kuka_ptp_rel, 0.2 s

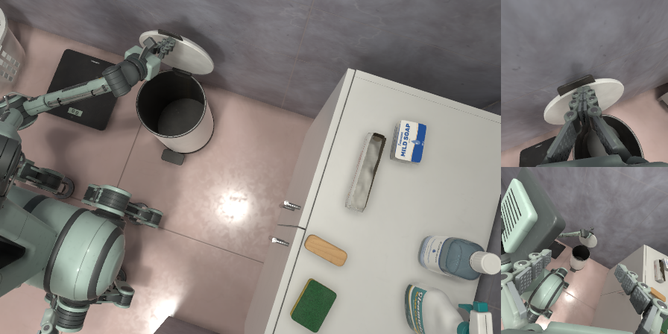R joints 105 29 -42 98 -45 87 -15, 338 29 1135, -24 78 -58, 94 33 5, 116. L joints -32 17 51 129 -1 -79 -132, 235 670 602, 16 78 -61, 98 -21 -1, 0. Torso joints 157. Camera 617 254 1727, -4 13 -99, 95 32 1

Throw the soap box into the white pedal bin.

L: PTP_REL {A1 -0.19, A2 0.56, A3 0.53, A4 0.66, A5 2.02, A6 -0.33, A7 -0.60}
L: GRIP(0.4)
